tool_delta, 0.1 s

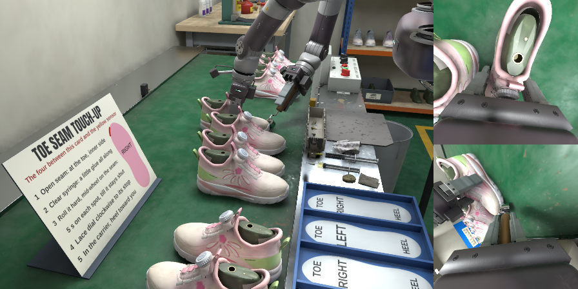R 211 452 1154, -55 66 -51, 53 75 40, 22. L 53 475 1100, -18 98 2, 21 2 98, 68. Base. Camera 512, 0 46 89, 100 0 0

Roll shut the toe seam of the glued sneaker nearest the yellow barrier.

R490503499500506505491 L494500509499499496490 B500500500
